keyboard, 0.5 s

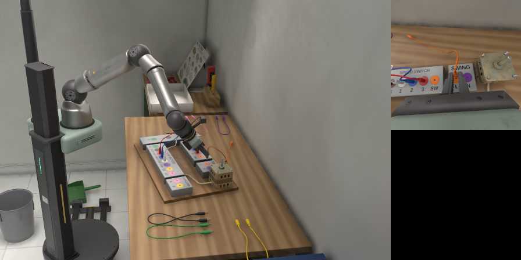R 87 835 1518, 59 77 23, 36 0 -93, 11. Base. Camera 1805, 2 43 90, 100 -5 0

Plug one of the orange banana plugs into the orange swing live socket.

> f2 x10
